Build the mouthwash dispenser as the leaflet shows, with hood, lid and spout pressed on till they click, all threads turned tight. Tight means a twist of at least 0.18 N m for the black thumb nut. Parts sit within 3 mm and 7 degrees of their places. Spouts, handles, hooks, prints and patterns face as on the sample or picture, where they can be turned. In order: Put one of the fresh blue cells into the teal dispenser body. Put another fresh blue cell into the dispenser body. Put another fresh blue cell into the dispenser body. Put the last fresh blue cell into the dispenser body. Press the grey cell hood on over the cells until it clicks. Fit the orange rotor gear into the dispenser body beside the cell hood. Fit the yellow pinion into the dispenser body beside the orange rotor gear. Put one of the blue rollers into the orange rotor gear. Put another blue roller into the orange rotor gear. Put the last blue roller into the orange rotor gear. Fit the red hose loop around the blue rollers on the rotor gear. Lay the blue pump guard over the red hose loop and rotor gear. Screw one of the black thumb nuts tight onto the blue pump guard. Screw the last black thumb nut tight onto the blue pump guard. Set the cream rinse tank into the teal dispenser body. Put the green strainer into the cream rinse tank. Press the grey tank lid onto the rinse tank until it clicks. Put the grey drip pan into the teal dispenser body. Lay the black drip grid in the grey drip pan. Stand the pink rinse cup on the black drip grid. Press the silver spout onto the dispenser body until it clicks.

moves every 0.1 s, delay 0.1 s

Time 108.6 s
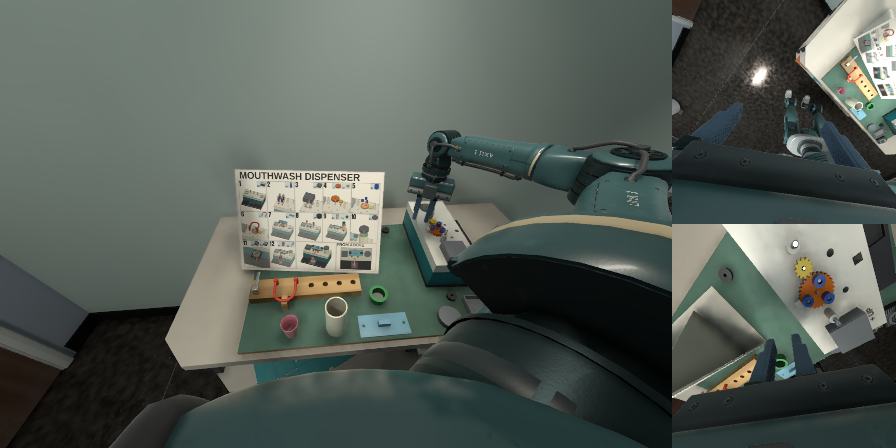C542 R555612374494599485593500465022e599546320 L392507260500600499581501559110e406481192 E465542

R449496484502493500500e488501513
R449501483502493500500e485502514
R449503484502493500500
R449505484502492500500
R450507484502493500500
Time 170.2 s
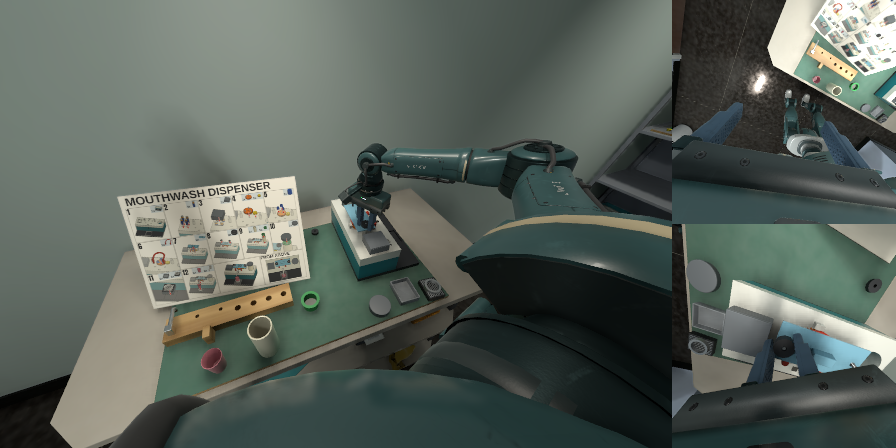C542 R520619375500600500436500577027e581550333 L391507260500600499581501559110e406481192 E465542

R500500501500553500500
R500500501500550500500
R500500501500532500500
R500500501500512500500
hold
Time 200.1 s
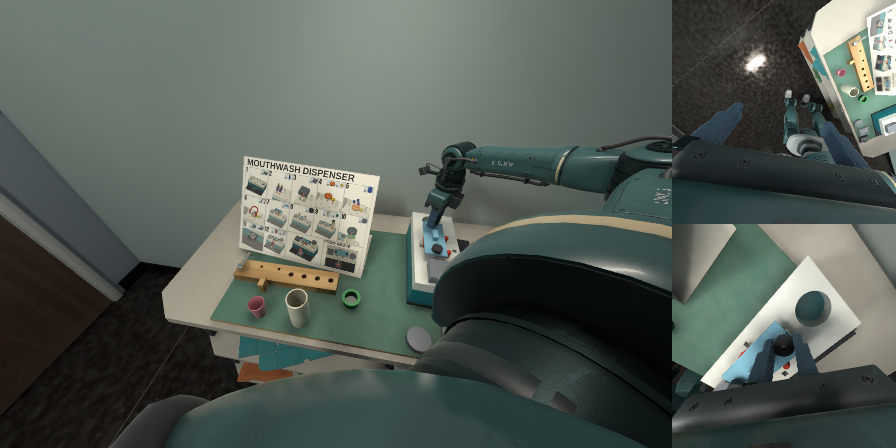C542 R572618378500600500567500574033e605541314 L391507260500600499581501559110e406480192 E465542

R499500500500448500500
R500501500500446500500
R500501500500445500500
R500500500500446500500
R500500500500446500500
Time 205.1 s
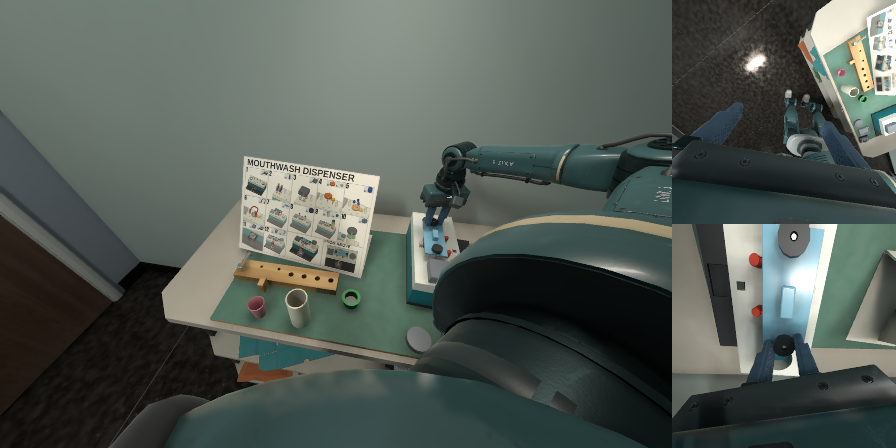C542 R572618378499600500401499512027e605540314 L391507260500600499581501559110e406480192 E465542

R500499500500554500500
R500499500500554500500
R500499500500554500500
R500499500500554500500
R500499500500554500500
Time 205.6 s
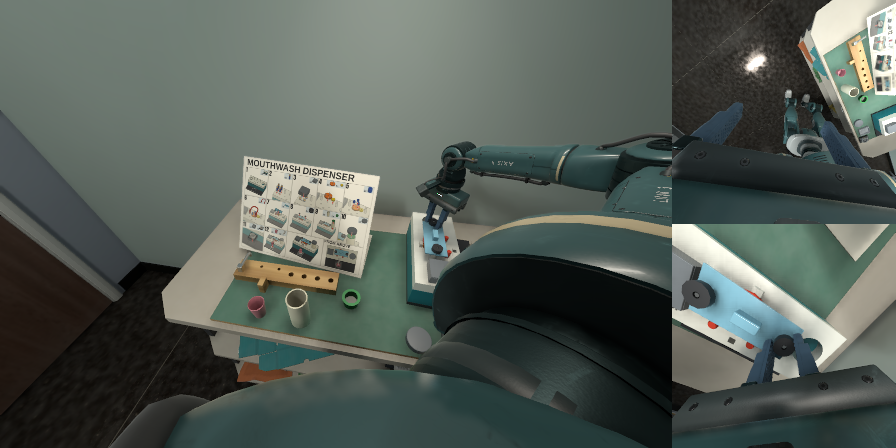C542 R572618378500600500451500587027e605540314 L391507260500600499581501559110e406480192 E465542

R500499500500554500500
R500499500500554500500
R500499500500554500500
R500499500500551500500
R500499500500531500500
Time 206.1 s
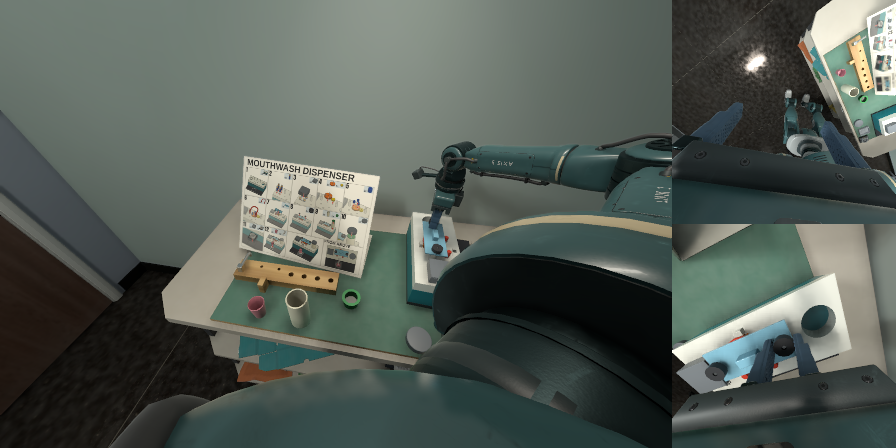C542 R572618378499600500557500582027e605541314 L391507260500600499581501559110e406480192 E465542

R500499500500511500500
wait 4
R500498500
R500497500
hold
hold
R500497500500479500510
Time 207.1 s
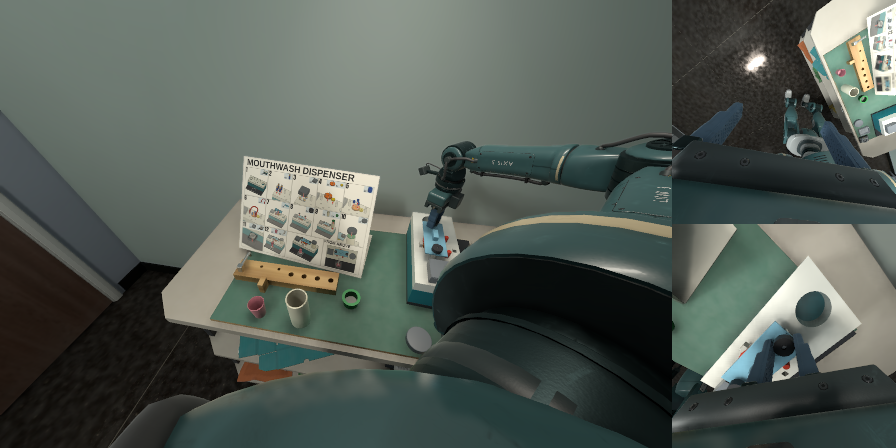C542 R572618378499600500571501570027e605540314 L391507260500600499581501559110e406480192 E465542

R500497500500457500506
R500497500500450500500
R500497500500449500500
R500497500500449500500
R500500498500450500500
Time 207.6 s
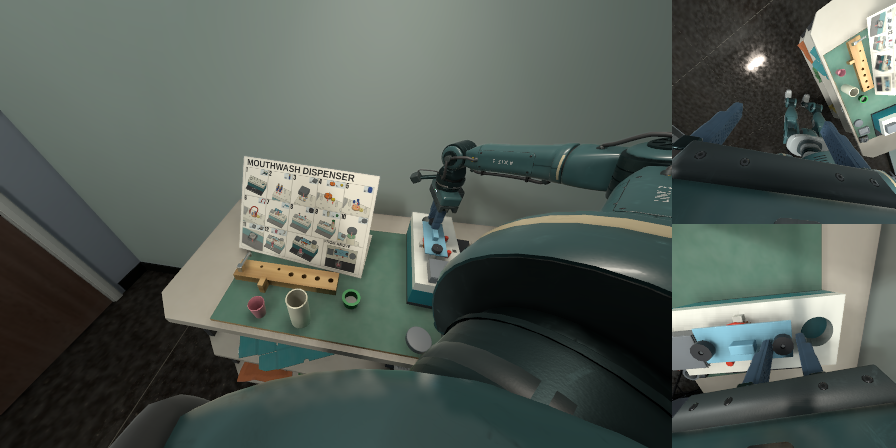C542 R572617378500600500489500599033e605540314 L391507260500600499581501559110e406480192 E465542

R500502499500449500500
R500502500499449500500
R500501500499449500500
R500500500500449500500
R500500499500449500500
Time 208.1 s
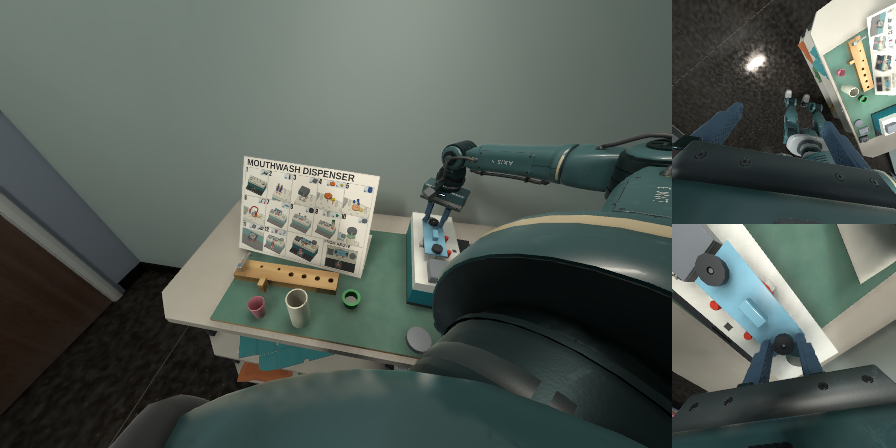C542 R572618378499600500417500555033e605541314 L391507260500600499581501559110e406480192 E465542

R500500499500450500500
R500500500500449500500
R500500500500449500500
R500500500500449501500
R500500500500449501500
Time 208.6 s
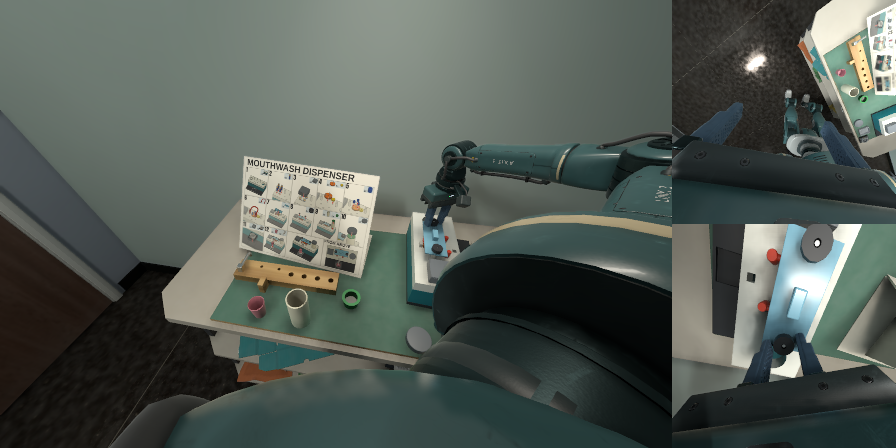C542 R572618378499600500407499463033e605540314 L391507260500600499581501559110e406480192 E465542

R500500500500449500500
R500500500500449500500
R500500500500449500500
R500500500500449500500
R500500500500450500500
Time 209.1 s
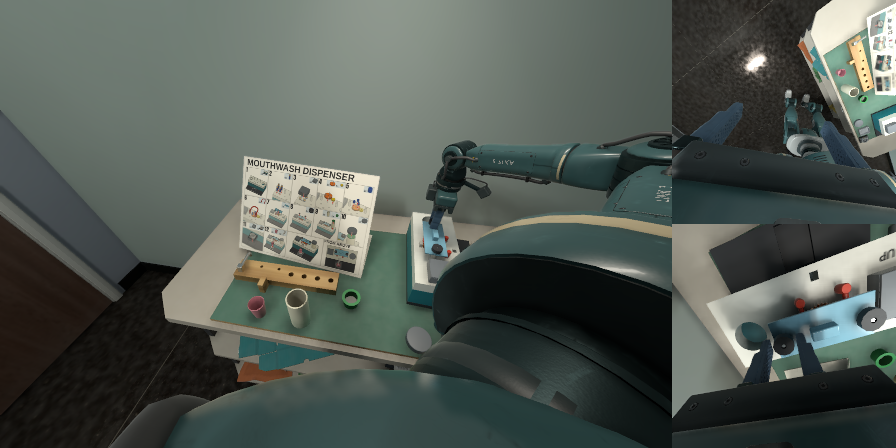C542 R572618378499600500489500401033e605540314 L391507260500600499581501559110e406480192 E465542

R500500500500449500500
R500500500500449500500
R500500500500449500500
R500500500500449500500
R500500500500453500500
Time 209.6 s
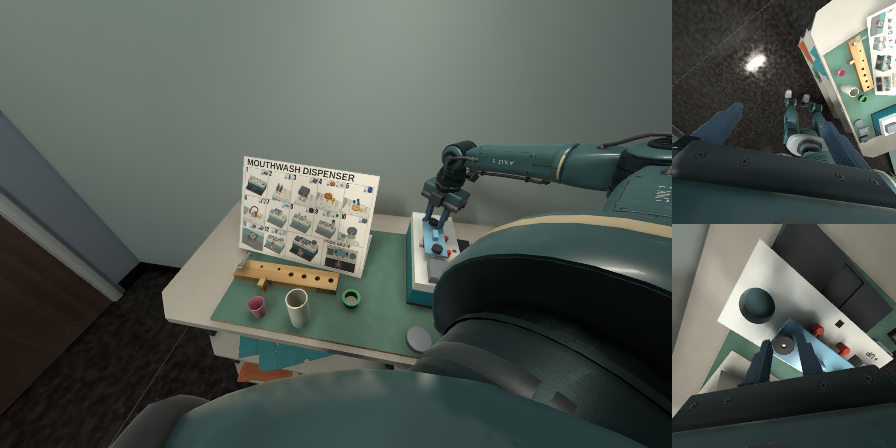C542 R572618378499600500569500427033e605540314 L391507260500600499581501559110e406480192 E465542

R500500500500470500500
hold
hold
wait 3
R500501500
hold
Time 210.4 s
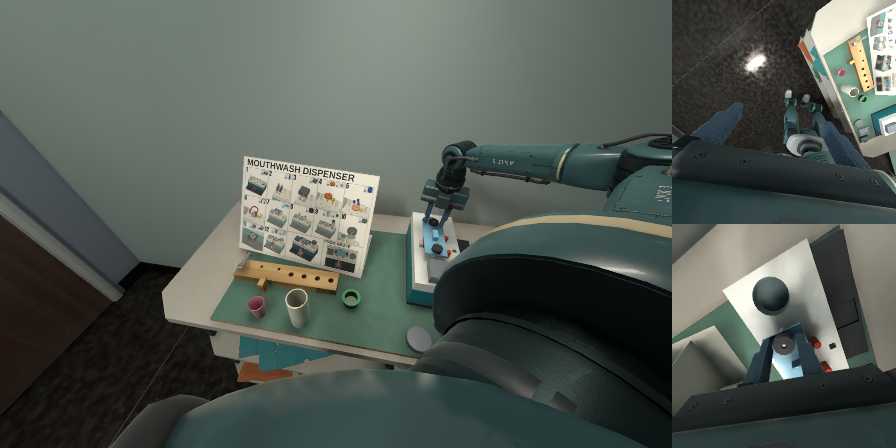C542 R572618378499600500590501456033e605540314 L391507260500600499581501559110e406480192 E465542

hold
hold
R500500500500522500467
R500500500500545500500
R500500500500552500500
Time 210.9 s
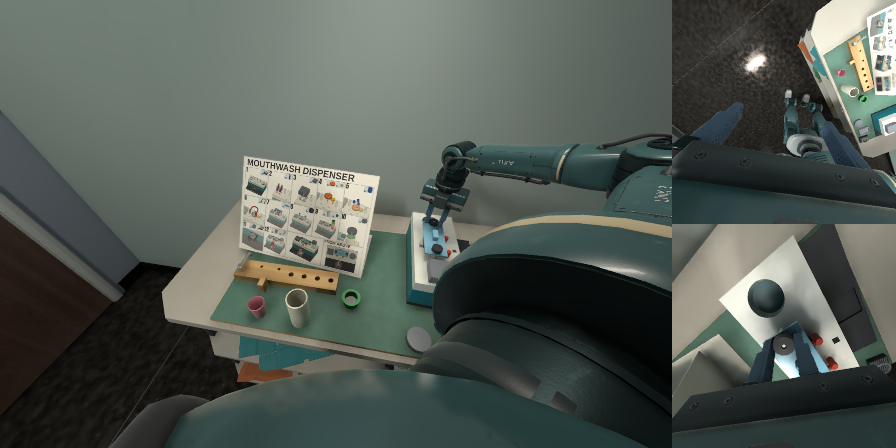C542 R572618378499600500570500429026e605540314 L391507260500600499581501559110e406480192 E465542

R500500500500552500500
R500500500500553500500
R500500500500553500500
R500500500500553500500
R500500500500553500500
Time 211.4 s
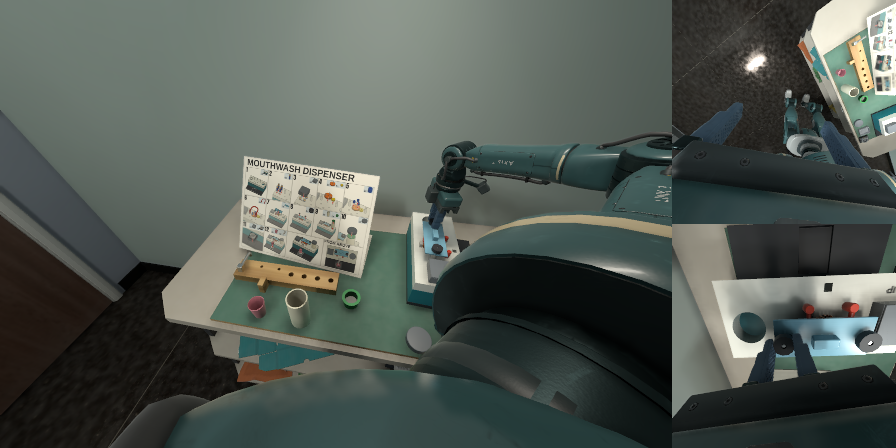C542 R572618378499600500477500403025e605540314 L391507260500600499581501559110e406480192 E465542

R500500500500552500500
R500500500500553500500
R500500500500553500500
R500500500500553500500
R500500500500552500500
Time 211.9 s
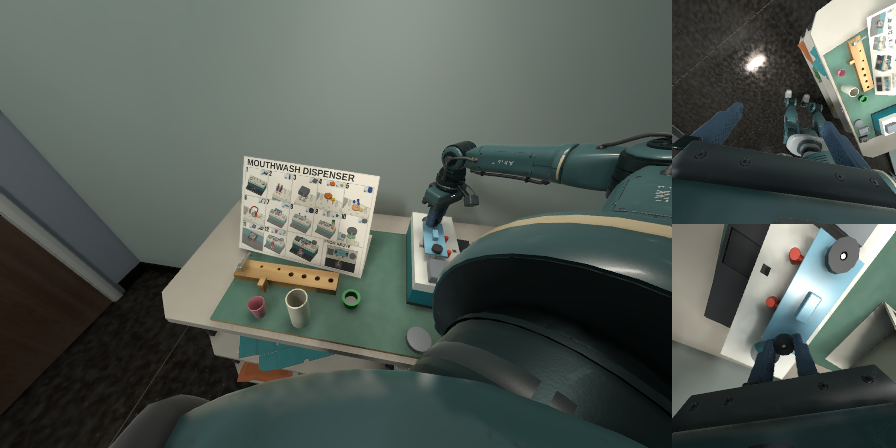C542 R572618378499600500405499467025e605540314 L391507260500600499581501559110e406480192 E465542

R500500500500552500500
R500500500500552500500
R500500500500553500500
R500500500500553500500
R500500500500553500500
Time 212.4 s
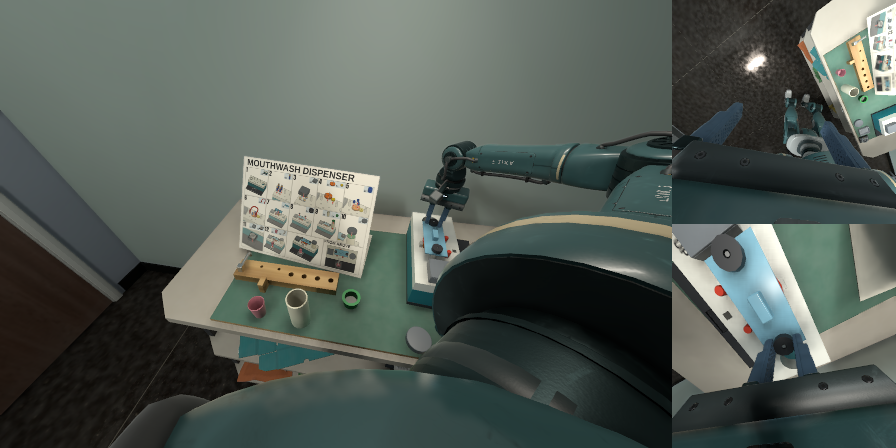C542 R572618378499600500416499555025e605540314 L391507260500600499581501559110e406480192 E465542

R500500500500553500500
R500499500500553500500
R500499500500552500500
R499499500500553500500
R500499500500553500500
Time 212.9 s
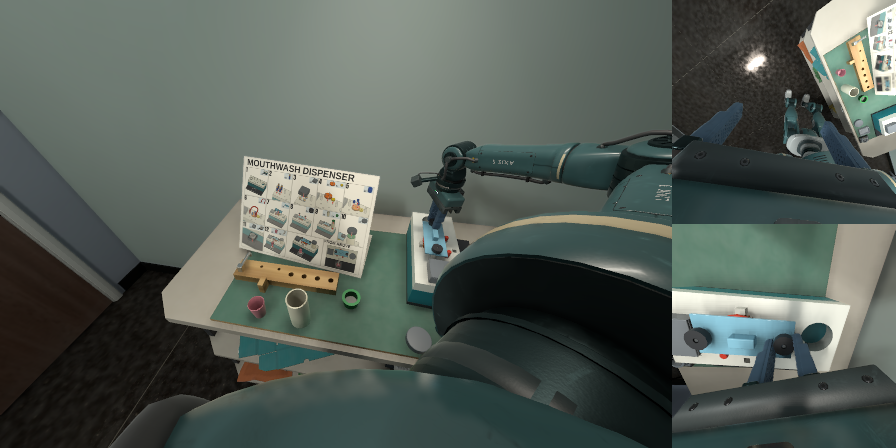C542 R572618378499600500511500599025e605540314 L391507260500600499581501559110e406480192 E465542

R500499500500549500500
R500499500500531500500
R500499500500513500500
hold
hold
